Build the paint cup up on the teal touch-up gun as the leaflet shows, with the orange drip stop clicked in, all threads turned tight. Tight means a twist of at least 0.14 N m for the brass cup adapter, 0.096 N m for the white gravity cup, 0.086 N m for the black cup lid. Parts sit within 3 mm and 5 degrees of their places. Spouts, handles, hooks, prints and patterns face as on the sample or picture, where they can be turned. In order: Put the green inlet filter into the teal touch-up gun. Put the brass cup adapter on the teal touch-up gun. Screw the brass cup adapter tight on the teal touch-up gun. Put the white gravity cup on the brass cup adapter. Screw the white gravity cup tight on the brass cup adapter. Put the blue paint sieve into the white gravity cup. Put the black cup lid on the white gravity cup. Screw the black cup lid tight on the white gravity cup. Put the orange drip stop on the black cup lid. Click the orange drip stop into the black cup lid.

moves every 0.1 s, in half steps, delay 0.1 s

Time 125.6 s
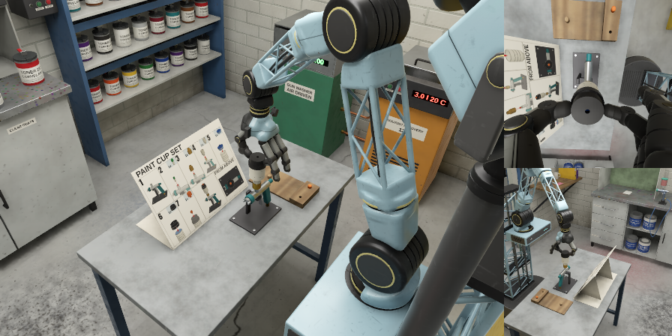C538 R508695509500600500579500438049t500462661i530595676m500534661r470596676e549555427

R502468501t500495507i500517491r500520489
R506454502t500499502i500517490m500504505r500520488
R519456511t500501499i500515490m500499501r500516489
R536474523500498500500i500513490r500511491
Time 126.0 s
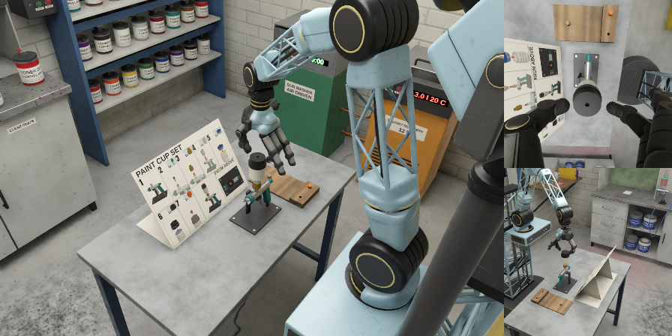C538 R509688510500600500578500438062t500457669i530611667m500542669r470614665e552554424

R554504538500496500500t500501497i500510492r500508494
R569530548500496500500t500501498i500507494
R575546550500496500500i500504497r500503498
R575552553500496500500
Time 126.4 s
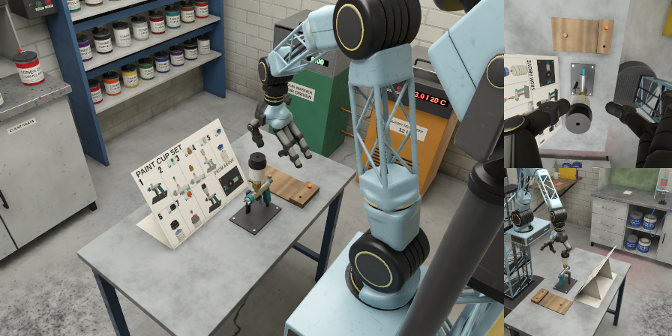C538 R521690518500600500580500440059t500458667i530623658m500540669r470624658e553554427

R575554550500496500500
R575554550501496498500
R574554549501496498500r500502498
R574554549503496500500
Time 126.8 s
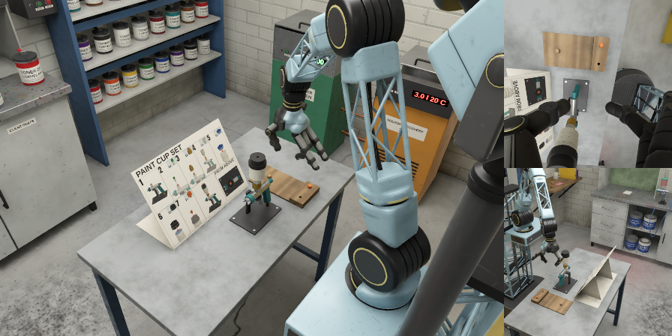C538 R536701528500600499582499442059t500458666i530625657m500540669r470623659e552558438

R574558549503496500500
R571560547501496498500t500499500
R565566544500496500500e513534571
R557574541e515538573
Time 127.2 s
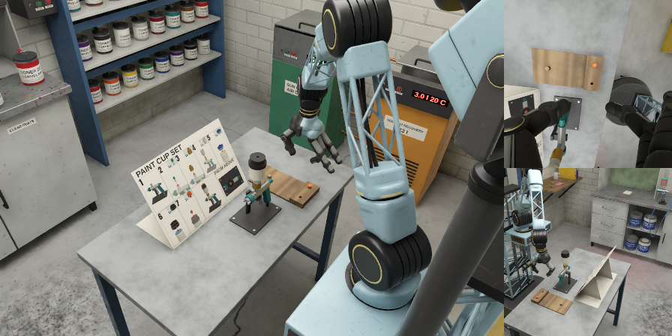C538 R551713538500600500583499445059t500458666i530625657m500540669r470623659e552564452

R548584533503498500500e510542572
R535592524
R526592516
R517588511
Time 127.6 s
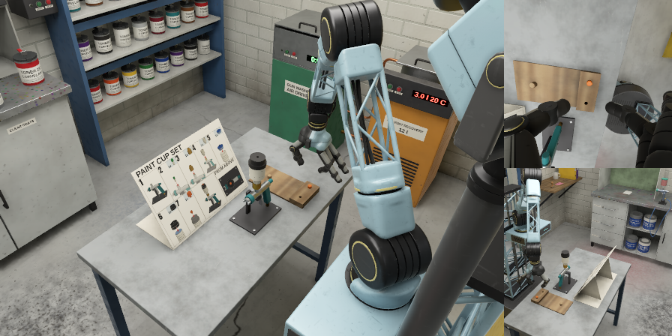C538 R561731545500600500584500446059t500458666i530625657m500540669r470623659e554573467

R509576505
R502560501500498500500
R500540500
R500522500
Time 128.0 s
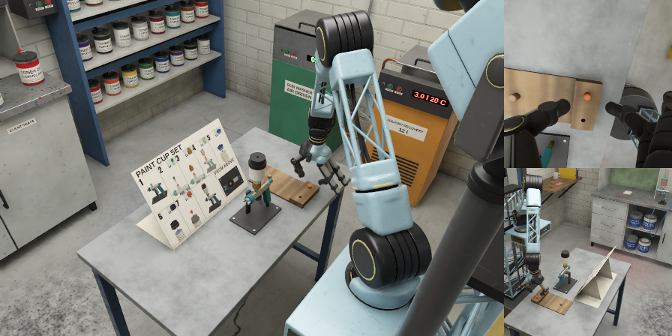C538 R562746546500600499585500447059t500458666i530625657m500540669r470623659e554582478

R501510498
hold
R500500500
hold
hold
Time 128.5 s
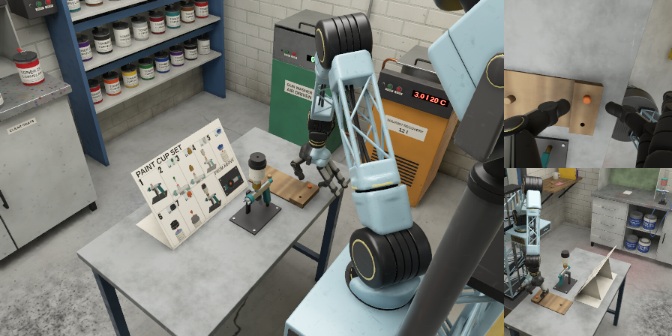C538 R563748546500600500585500447059t500458666i530625657m500540669r470623659e554584480

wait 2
R500504500t500503495m500497495r500502498
R500510500t500507492m500493491
R498512499t500510493m500490492
R498512499t500509495m500490495
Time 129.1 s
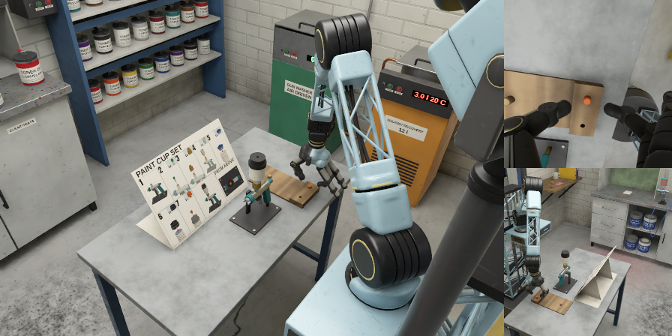C538 R563750546500600500585500447050t500462661i530625657m500535663r470622659e554584481

R498514499m500490499
R500514500t500504499m500494499
R500512500t500503501m500495500
R500512500t500504501m500498500
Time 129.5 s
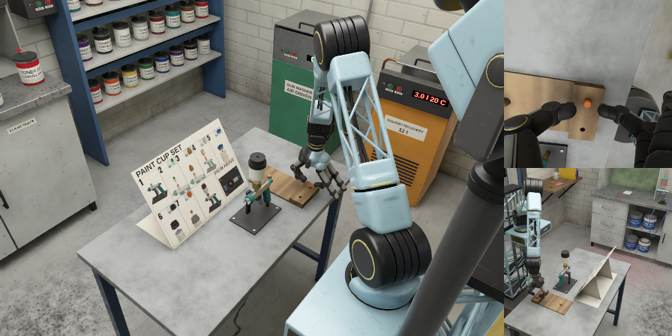C538 R562752546500600500585500447032t500470657i530625657m500525660r470622659e553586482

R500516500m500499500
R500520500t500505499i500498502m500496498r500501499
Rt500501500i500500499m500499500r500503497
Ri500499500m500498500r500503497
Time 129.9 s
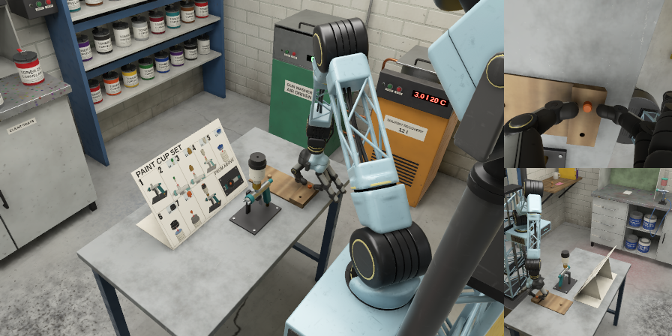C538 R562756546500600500585500447025t500474657i530624658m500523659r470621660e553588484

R500500500t500500501i500501499m500502501r500504496
Rr500505496
Rt500501500m500499500r500503497
Rt500505500m500495500
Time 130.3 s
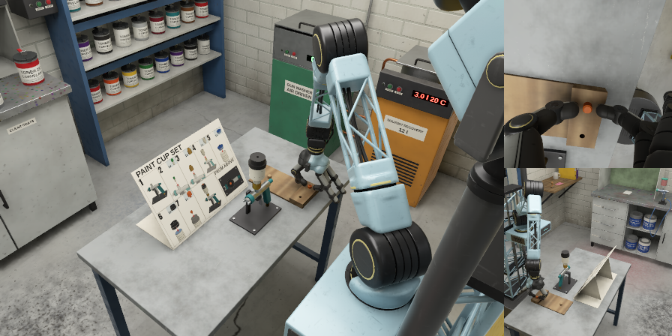C538 R562756546500600500585500447026t500474658i530625657m500523660r470623659e553589485

Rt500506500m500495500r500501499
Rm500495500
Rt500504500m500495500
Rt500503500m500495500
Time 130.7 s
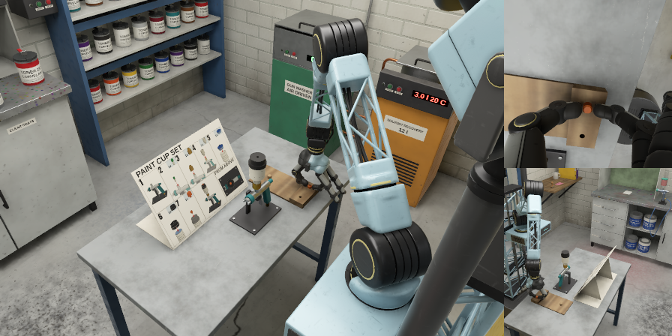C538 R562756546500600500585500447016t500479658i530625657m500518660r470625657e553589485

Rt500503499m500495500
Rt500500499m500499499
Rt500502498i500497503m500496497r500496503
Rt500504497i500493506m500493495r500493506
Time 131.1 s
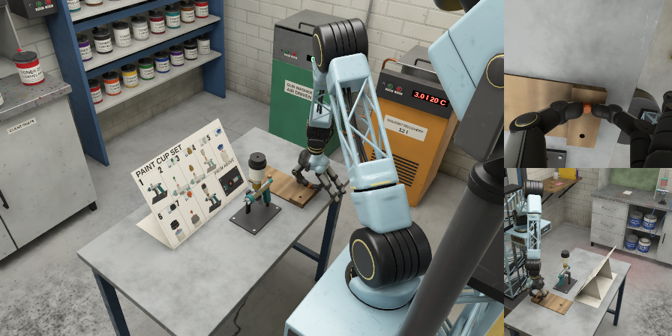C538 R562756546500600500585500447012t500480658i530625657m500515660r470625657e553589485

R500498500t500505497i500493506m500491496r500493506
R500494500t500506497i500492506r500492506
R500486500i500492506r500492506
R498470499i500492506m500492497r500492506e505480481
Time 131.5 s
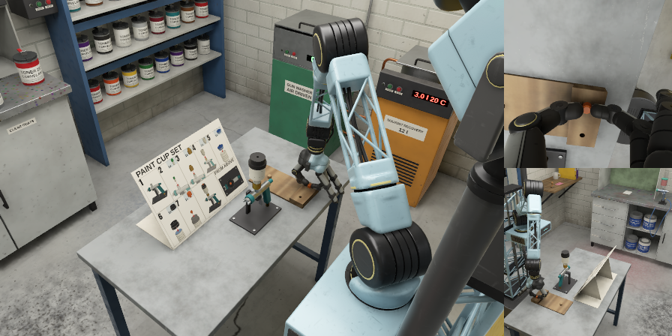C538 R562755546500600500585500447010t500481657i530617664m500514659r470616664e553588484

R498452499i500492505m500491496r500492505
R500430497i500492505r500492505
R498414499t500506497i500492505r500492505
R491402495500496500500i500492505r500492505
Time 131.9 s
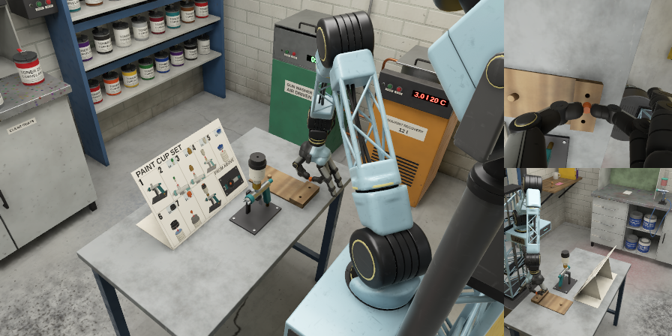C538 R562744546500600500585500447009t500481658i530607670m500514659r470607670e554583478

R483398489500492500500i500492504r500492504
R471402478500486500500
R458408470498480499500
R443418462498474499500i500496501r500496502e503454429
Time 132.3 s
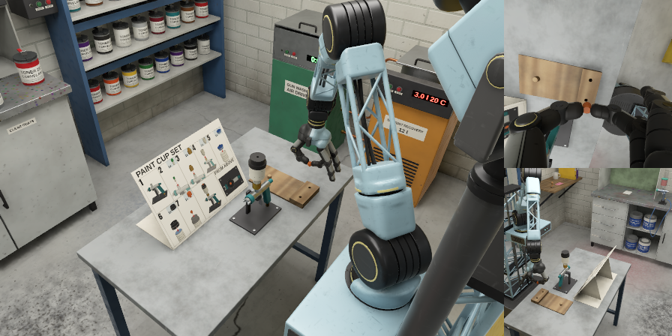C538 R558723543500600501588501453009t500481658i530598675m500514659r470598675e554571464

R434426457498470499500
R431432455500466500500
R426434451499464502500
R425436450497464500500
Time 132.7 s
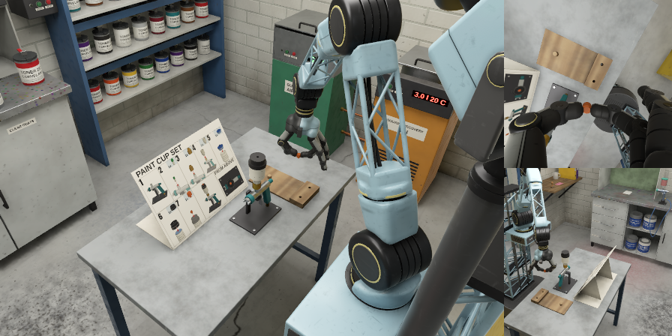C538 R544708534500600501597500474009t500481658i530595676m500514659r470595677e555562449

R426436451498466499500
R426436451498466499500
R426436448499464502500
R425436450499464502500
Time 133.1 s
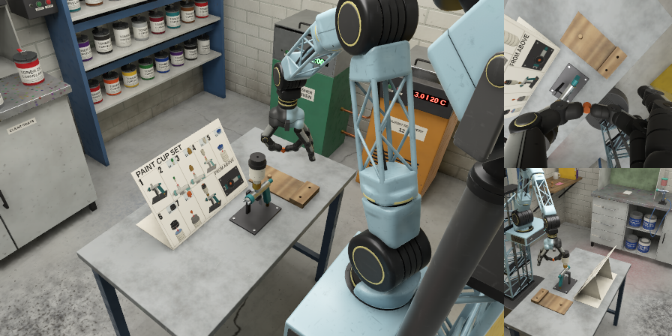C538 R529694523501600501600499499009t500481658i530595676m500514659r470594677e556556435

R428440452499466502500
R431454455497468500500
R440474460497472500500
R452500470500478500500
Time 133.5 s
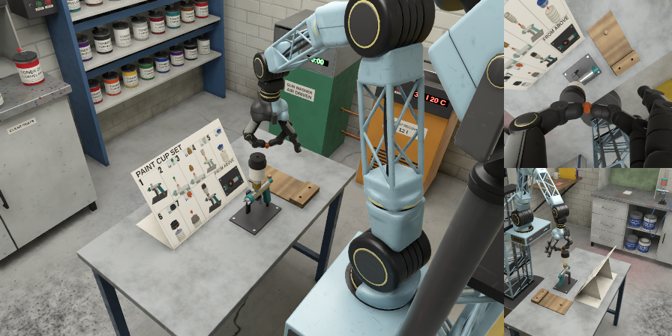C538 R514683513500600500597499524009t500481658i530595676m500514659r470594677e558553425

R468520479500484500500
R485526490
R494520498
R500510500
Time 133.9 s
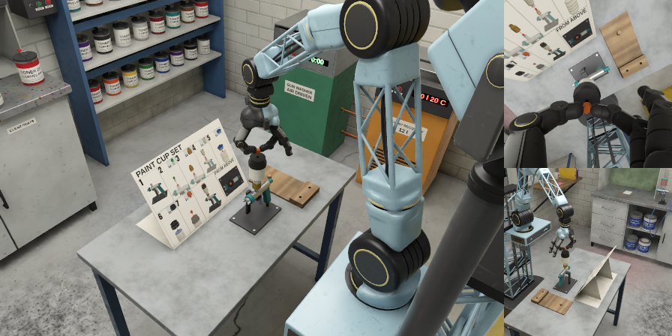C538 R508687510501600500595499533009t500481658i530595676m500514659r470594677e556553425

hold
hold
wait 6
R500502500499500502500
R500506500
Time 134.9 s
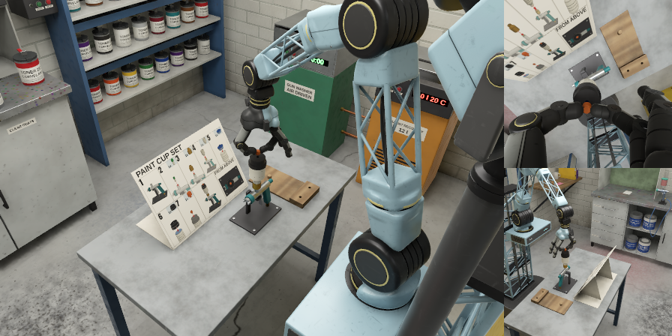C538 R508687510500600500595499532009t500481658i530595676m500514659r470594677e556553426

R502510501499500502500
R500510500
R500510500
R500512500
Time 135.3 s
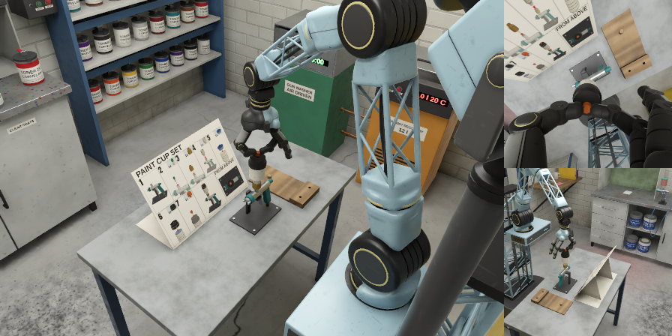C538 R508689510499600500595501532009t500481658i530595676m500514659r470594677e556554427

hold
hold
R501500498
hold
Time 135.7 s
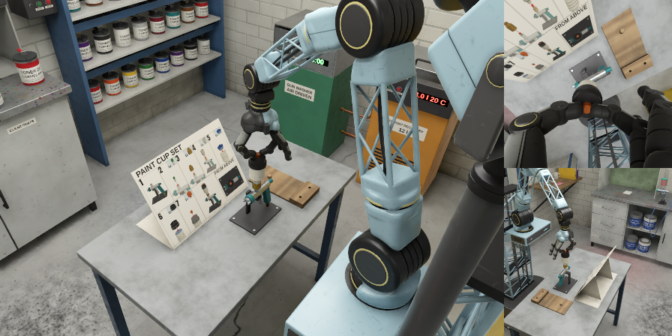C538 R508690510499600500595501532009t500481658i530595676m500514659r470594677e555554427

hold
hold
Rt500503499m500495498
R500500500498502499500t500499500m500499500
Rm500501500
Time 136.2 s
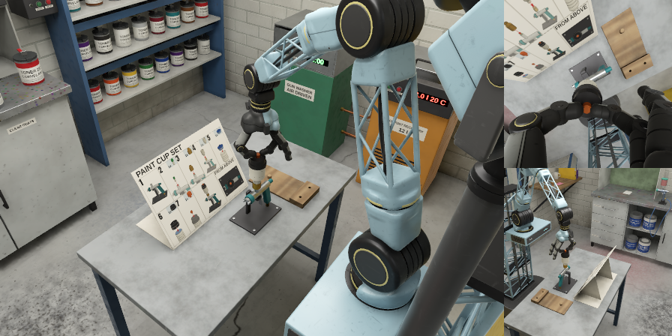C538 R508690509499600499595501532010t500481658i530595676m500514660r470594677e555554427

R500502500500502500500
Rt500499500m500501500
R500500500i500502499m500502500r500502499
R500494500t500494500i500504498m500506500r500504498
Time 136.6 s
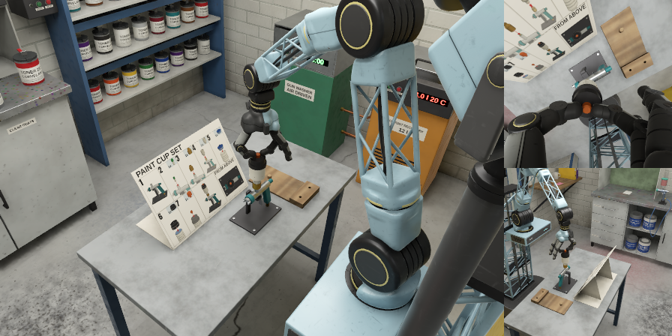C538 R508690509500600499595501531013t500479658i530595676m500515660r470594677e555554428

R500488500500498500500t500494500i500516492m500508500r500517491
R500484500t500495500i500520489m500506500r500520488
R500484500501498498500t500499500m500503500r500520487
Rt500501500i500514490r500513490
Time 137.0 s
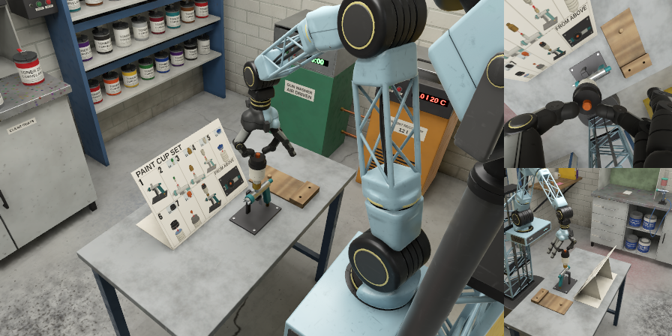C538 R508688509500600499595500532025t500474658i530611668m500522660r470611668e556554427

Ri500511492r500510492
Rr500507494
Ri500505496
Rt500502500m500499500r500503498
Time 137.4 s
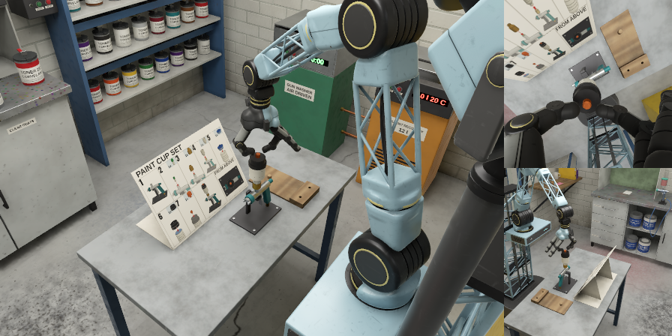C538 R508687510500600500595500532024t500475658i530623659m500523660r470623659e556554426

Rt500505500i500501499m500495500
R500500500500502500500
hold
Rt500503500m500495500
Rt500503500m500495500
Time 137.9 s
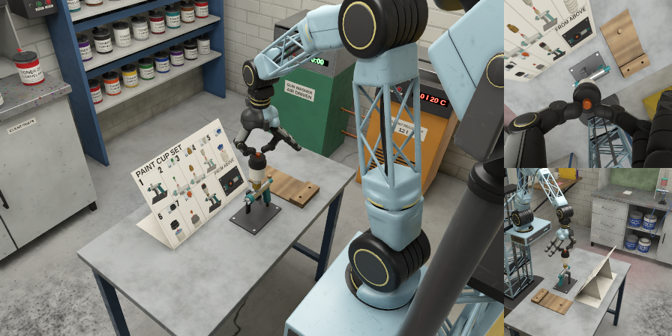C538 R508687509500600500595500531015t500479658i530623659m500518660r470625657e556554426

Rt500503500
Rt500504500m500495500
Rt500504500m500495500
R500506500t500504500
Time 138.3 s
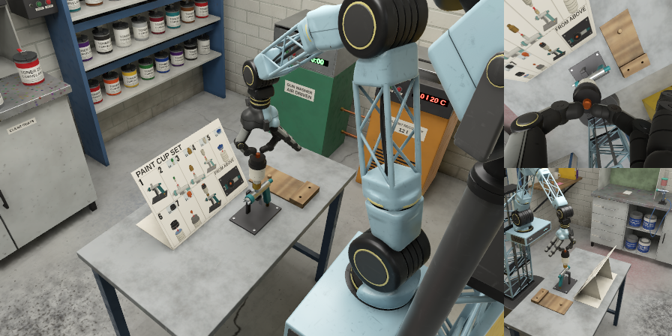C538 R508687509500600500595500531008t500482658i530622659m500513660r470625657e556554426

R500512500t500504500m500495500
R500516500t500504500
R500520500t500503501
R500524500500498500500t500502501
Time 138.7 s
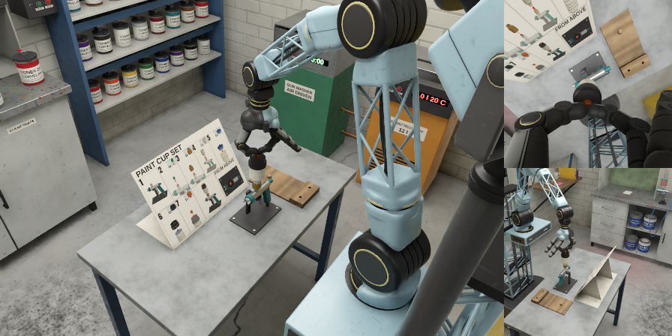C538 R508688510500600500595500531000t500487657i530622659m500508659r470625657e556554426

R500528500t500502501
R501534498
R501538498
R501538498
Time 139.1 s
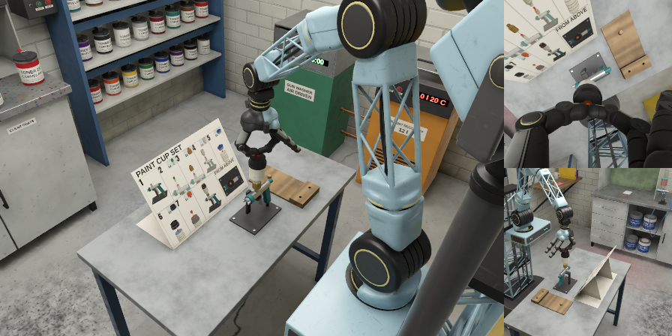C538 R508689510500600501595500532000t500489655i530622659m500509657r470625657e555554427

Rm500498503
Rm500503504
Rt500499502i500502498m500498501r500499501
Rt500502500i500501499m500492498r500498502
R503528500t500498502i500502498m500496501
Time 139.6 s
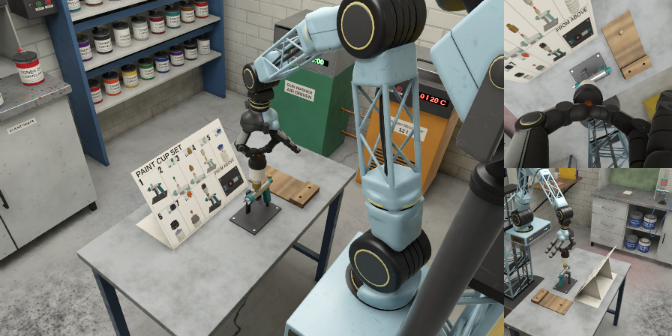C538 R508690510499600501595500532000t500489653i530622659m500510655r470625657e555554427

R503518500t500492504i500503497m500506504r500499500
R503510500t500488506i500504496m500512506r500501499
R501502498t500487506i500505496m500515506r500502498
R501496498t500485507m500516507r500505496
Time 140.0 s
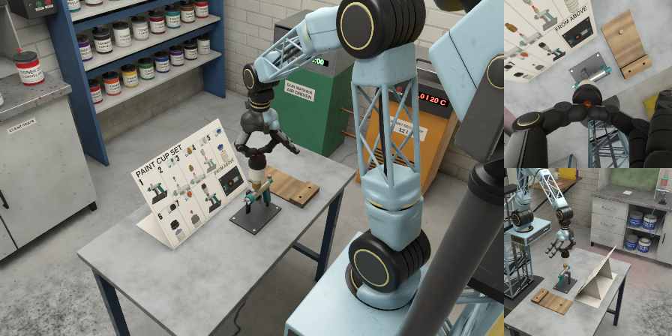C538 R508690510500600500595500532000t500486653i530621660m500510655r470621660e555554427

R498492499t500486506m500509503
R498492499t500493503i500501499m500502500r500503497
R500494500t500499500m500499499r500501499
R500502500t500503499m500498499
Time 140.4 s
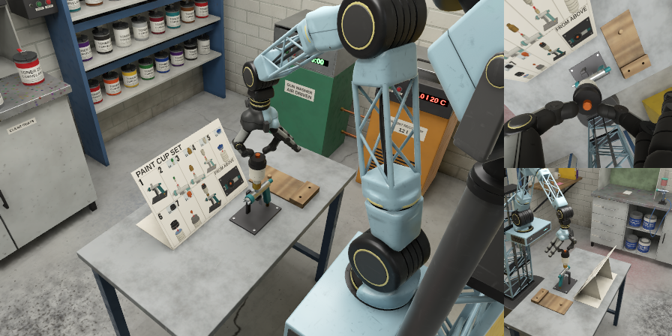C538 R508688510500600500595500532029t500472659i530625656m500525661r470625657e556554426

R500510500
R500514500
R500512500
R500508500
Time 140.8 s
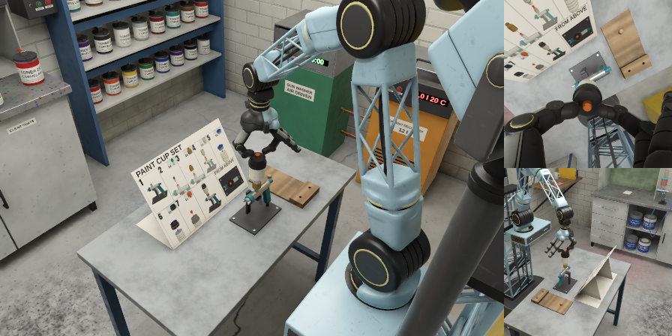C538 R508690510500600500595500532025t500475658i530625657m500523660r470625656e555554427

hold
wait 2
Rt500502500m500497500
Rt500504500m500495500
hold
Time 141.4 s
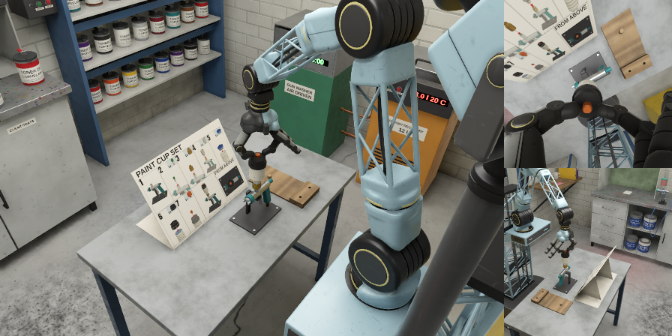C538 R508691510500600500595500532024t500475658i530625657m500522660r470625656e555554427

Rt500504500m500495500
Rt500504500m500495500
Rm500495500
Rt500504499m500495500
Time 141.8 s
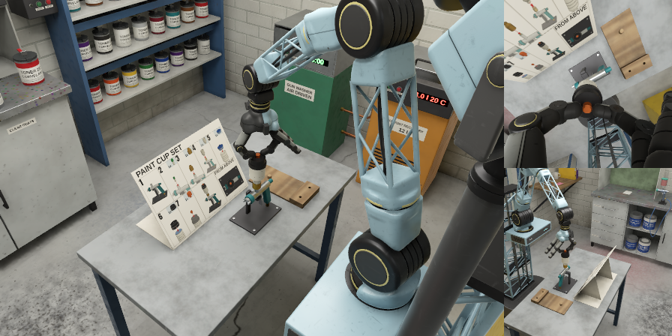C538 R508691510500600500595500532014t500479658i530625657m500517660r470625656e555554427

Rt500500499i500499501m500498499r500499501
Rt500501498i500495504m500496497r500495504
Rt500502498i500493506m500495497r500493506
R500500500t500504498i500493506m500494497r500493506
R500496500i500492506r500492506
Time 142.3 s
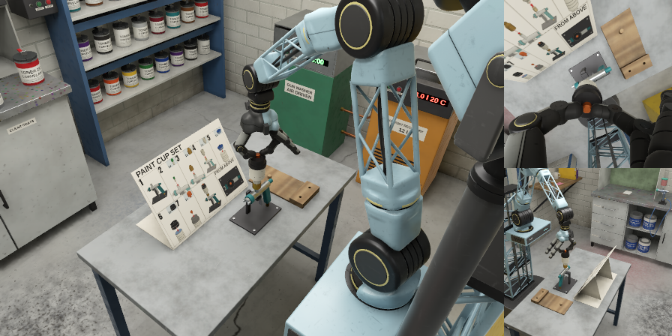C538 R508691510500600500595500532011t500480658i530621660m500515660r470621660e555554427

R500494500i500492506r500492506
R500494500i500492506r500492506
R500496500i500492505m500495498r500492505
Ri500493504r500492505
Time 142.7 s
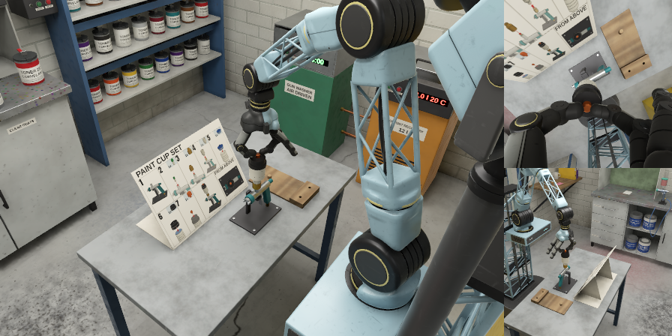C538 R508690510500600500595500532008t500481657i530612667m500513659r470613667e555554427

hold
Rt500503499i500493504m500494498r500493504
Ri500492504r500493504
Rt500502499i500497502m500497499r500498501
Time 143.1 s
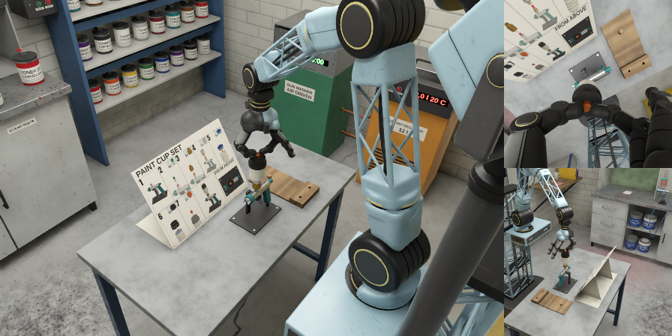C538 R508690510500600500595500532008t500481658i530605671m500513660r470605672e555554427

R500500500500502500500t500500499i500504498m500500499r500504498
Rt500499500m500501500
hold
Rt500498500m500502500
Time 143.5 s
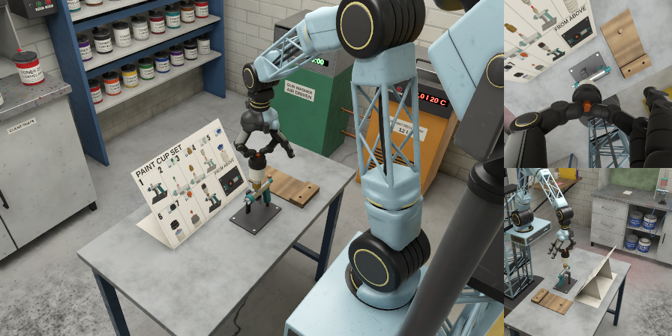C538 R508689510500600500595500531009t500481658i530605672m500514660r470605671e555554427

Rt500498500m500502500
R500496500t500494500i500504497m500507500r500504497
R500490500t500492500i500511492m500510500r500511492
R503476497t500490500i500514490m500512500r500514490
R507460498503500503500i500513490r500513490
R518450494508498506500t500496500i500510493r500509493
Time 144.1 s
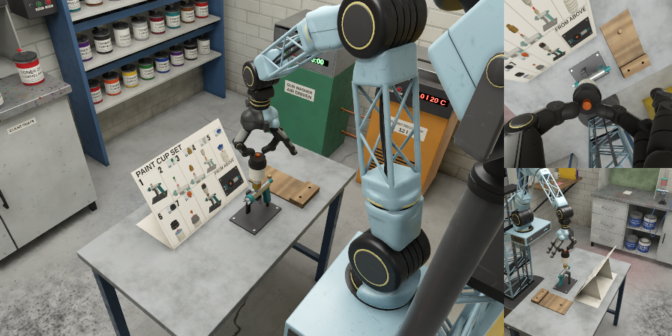C538 R508687509500600500595500531025t500474658i530614665m500523660r470614665e556553426

R535450490514498509500i500506495r500506495
R554456485519500511500
R570468483526500516500
R576478481530500517500i500501499r500501499
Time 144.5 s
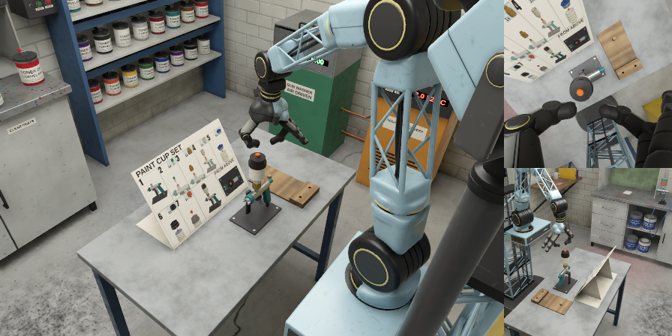C538 R515677508494599509595502532034t500470657i530623658m500528660r470624658e567550414

R575482479528500516500
R565486482524500515500
R553490487521502512500
R539492491516502509500
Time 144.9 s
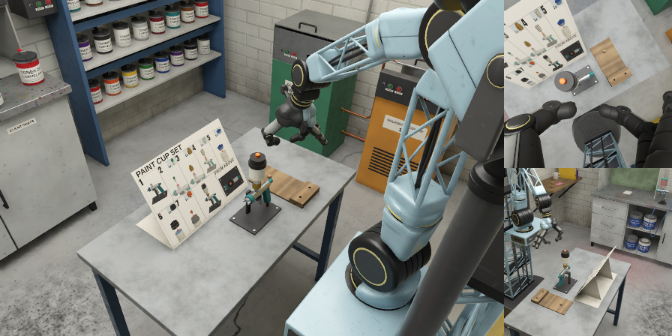C538 R529673504482594528594508534035t500470658i530624657m500528660r470624657e582548395

R524494494509500505500
R513498498
hold
R500500500500500500500
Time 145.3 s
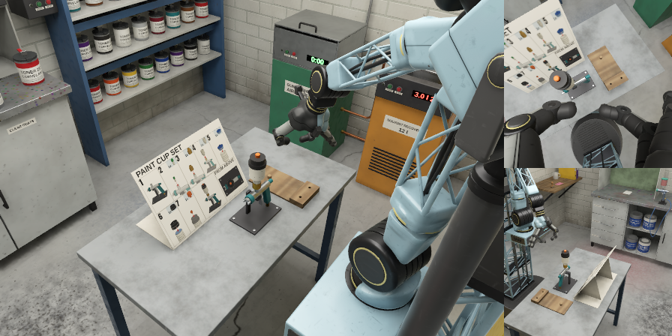C538 R535672503478591536593510534035t500470658i530624657m500528660r470624657e588548387

hold
hold
hold
hold
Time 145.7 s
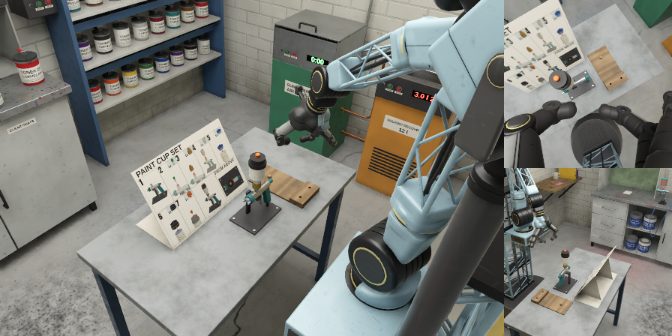C538 R535672503478591536593510534035t500470658i530624657m500528660r470624657e588548387

hold
hold
hold
hold
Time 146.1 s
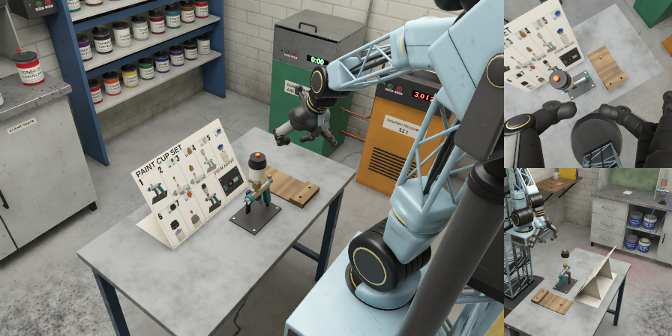C538 R535672503478591536593510534035t500470658i530624657m500528660r470624657e588548387

hold
hold
hold
hold
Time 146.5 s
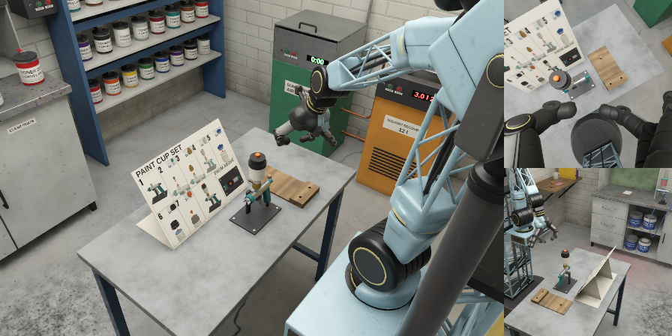C538 R535672503478591536593510534035t500470658i530624657m500528660r470624657e588548387

done
